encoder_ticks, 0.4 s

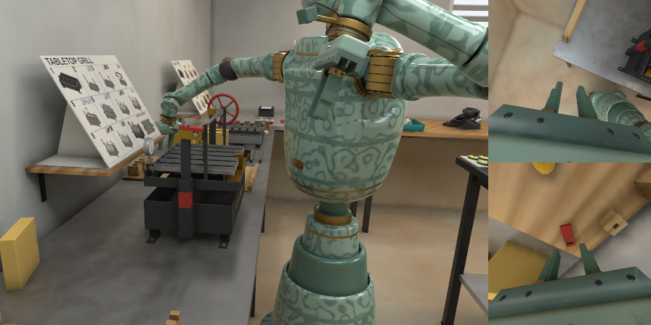R joints 93 78 -125 60 -99 55 -137, 386 -719 71, 9 -26 -96, 95 31 1, 38. L joints 101 89 -65 120 134 -119 -129, 400 431 391, 37 0 -93, -32 -94 -13, 28. Torso joints 342. Base. Camera 798 988 484, -41 -87 -27, -91 42 3
3109,2931,625,2730,920,2672,492,38,3195,3059,1307,3410,3568,695,579,28,342,0,0,2048

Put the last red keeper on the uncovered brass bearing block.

3056,2900,635,2679,985,2642,459,38,3195,3058,1307,3410,3568,695,579,28,342,0,0,2048
